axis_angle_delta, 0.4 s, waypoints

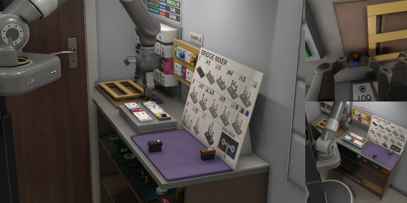R 318 571 52, -4 6 -100, -55 84 7, 28, tips 0 -26 176, 30 122 159, 0 25 178, -30 125 157. Base. Camera 1068 -1284 633, -35 89 -30, 93 36 0

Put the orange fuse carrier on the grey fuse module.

position: -0.1 0.0 -1.8; rotation: -0.93 0.34 -0.09 0.1; gripper: 1.1; thumb: 0.0 0.7 0.0; index: 0.0 0.2 -0.3; middle: 0.0 -0.9 0.0; ring: 0.0 -0.1 0.0
base: 0.0 0.0 0.0
